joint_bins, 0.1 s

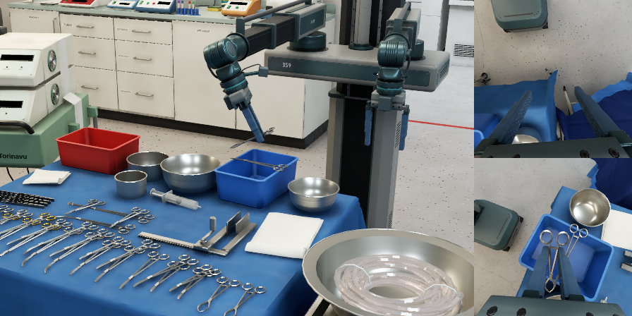R joints -3 172 177 25 -97 78, 767 -37 143, -14 42 -90, 96 29 -2, 16. L joints 8 63 95 0 -90 -9, 604 253 119, 0 0 -100, 0 100 0, 80. Torso joints 719. Camera 2251 610 663, -85 -41 -34, -43 90 0

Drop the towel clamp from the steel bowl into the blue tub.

128 128 127 133 126 127 0 128 128 128 128 128 128 255 128
